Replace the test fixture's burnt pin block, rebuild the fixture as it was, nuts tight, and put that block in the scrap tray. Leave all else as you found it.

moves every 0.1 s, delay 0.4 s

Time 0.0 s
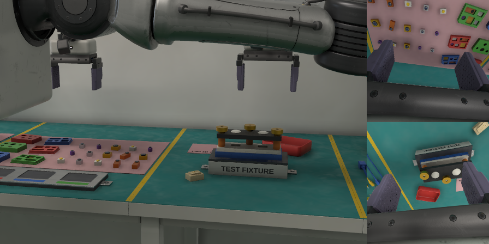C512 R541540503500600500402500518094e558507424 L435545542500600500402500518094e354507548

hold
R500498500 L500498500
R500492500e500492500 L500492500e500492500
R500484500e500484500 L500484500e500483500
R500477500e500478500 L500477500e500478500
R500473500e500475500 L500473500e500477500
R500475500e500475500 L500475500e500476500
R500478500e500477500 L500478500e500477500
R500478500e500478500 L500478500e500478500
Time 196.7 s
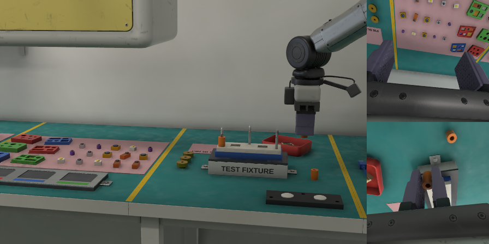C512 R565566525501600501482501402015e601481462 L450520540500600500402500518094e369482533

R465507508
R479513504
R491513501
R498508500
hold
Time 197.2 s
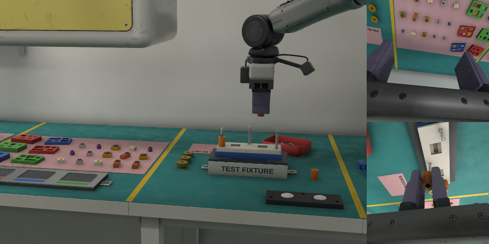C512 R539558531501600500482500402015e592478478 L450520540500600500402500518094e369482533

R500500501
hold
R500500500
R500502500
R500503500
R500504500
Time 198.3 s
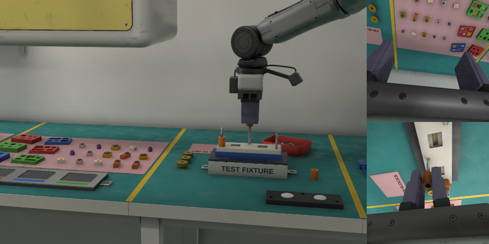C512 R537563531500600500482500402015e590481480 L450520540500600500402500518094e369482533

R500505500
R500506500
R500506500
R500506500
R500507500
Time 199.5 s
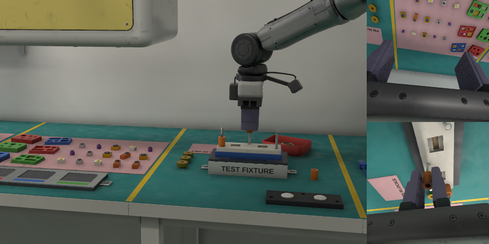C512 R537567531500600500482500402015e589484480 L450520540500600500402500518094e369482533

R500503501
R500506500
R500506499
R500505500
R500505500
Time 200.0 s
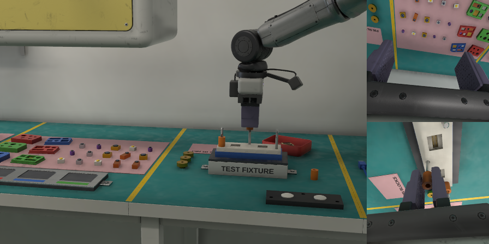C512 R537566531500600500482500402015e590483480 L450520540500600500402500518094e369482533

hold
hold
hold
R500504500
R500509500
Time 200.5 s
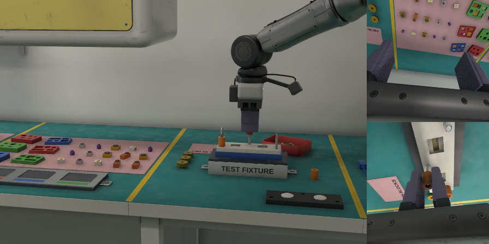C512 R537568531500600500482500402015e589484480 L450520540500600500402500518094e369482533

R500511500
R500511501
R500508501
R500505500500500500513
R500503500
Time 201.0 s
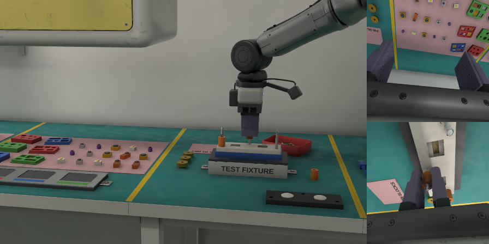C512 R537571531500600500482500402015e589486480 L450520540500600500402500518094e369482533

R500501500
hold
hold
hold
hold
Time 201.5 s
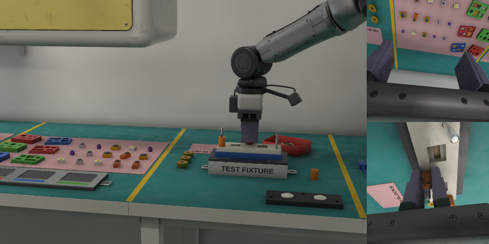C512 R537574531500600500482500402015e588488481 L450520540500600500402500518094e369482533

hold
R500493500e501493501
R500485500
R500478500
R501474499
R505479497
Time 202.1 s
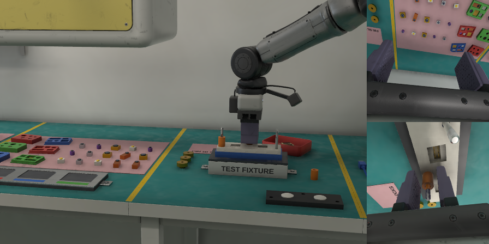C512 R537574531500600500482500402028e588488481 L450520540500600500402500518094e369482533

R511486494
R523493487
R535498480
R543506475e521495464
R544512474
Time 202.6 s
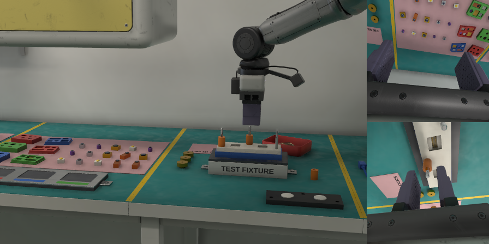C512 R539563530500600500482500402028e591482479 L450520540500600500402500518094e369482533

R542520476
R538529478
R529535483
R520537489
R510529495
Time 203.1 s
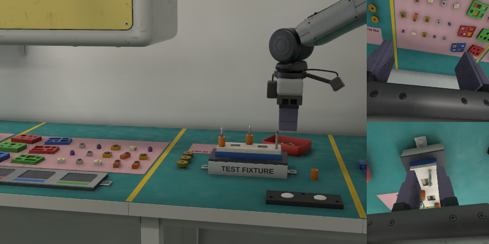C512 R561566517500600500482500402028e602480459 L450520540500600500402500518094e369482533

R503519498
R500509500
hold
hold
R500500500
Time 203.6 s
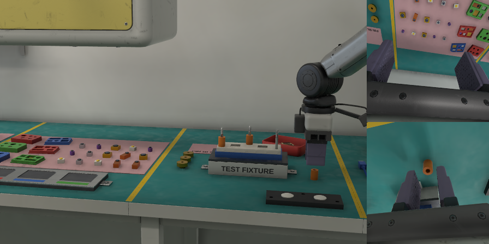C512 R571582512500600500482500402028e603485455 L450520540500600500402500518094e369482533

hold
R500504500
R500508500
R500510500e498502505
R500510500e497502507
R501508501
R500505500
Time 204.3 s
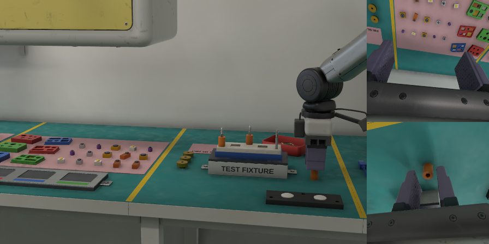C512 R571585512500600500482500402028e602488456 L450520540500600500402500518094e369482533

hold
R500501500
R500501500500501500472
R500500500
hold
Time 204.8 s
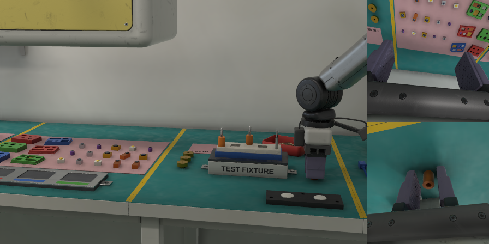C512 R571589512500600500482500402028e601488458 L450520540500600500402500518094e369482533

hold
hold
hold
hold
hold
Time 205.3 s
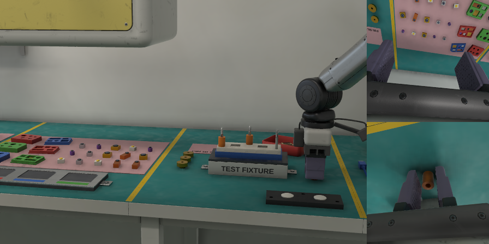C512 R571589512500600500481500402020e601489458 L450520540500600500402500518094e369482533

R500494500
R500486500
R499477501
R495470503
R486463507
R477460511
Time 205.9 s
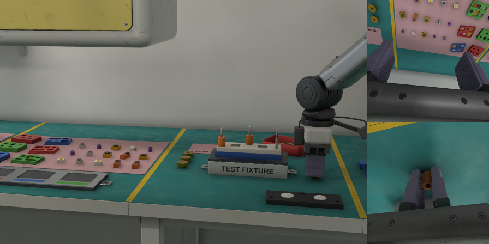C512 R571587512500600500481500402015e601488458 L450520540500600500402500518094e369482533

R471462514
R468467515e494487519
R470477514
R477488511
R486499507
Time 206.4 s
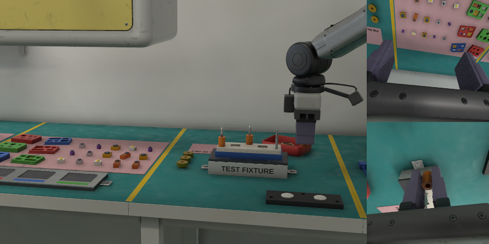C512 R564569515500600500481501402015e603482456 L450520540500600500402500518094e369482533

R493506503500499501500
R497506501
R499502501500500500500
hold
R501500500
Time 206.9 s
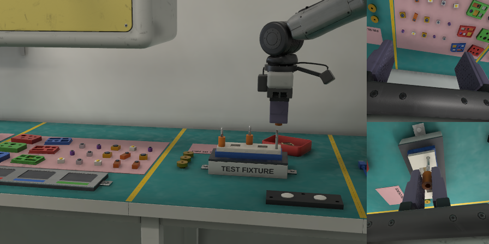C512 R551561521500600500481500402015e599478465 L450520540500600500402500518094e369482533

hold
hold
hold
hold
R501501499
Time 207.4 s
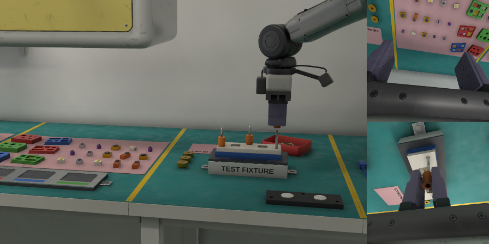C512 R551562521500600500482500402015e599479466 L450520540500600500402500518094e369482533

hold
R500500500
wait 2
R499502500
R499503500
R500504500
R500505499
R500506499
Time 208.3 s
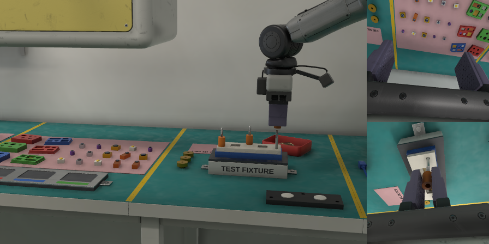C512 R551562521500600500482500402015e599479466 L450520540500600500402500518094e369482533

R500506500
R500505500
R500505500
R500506500
R500506500
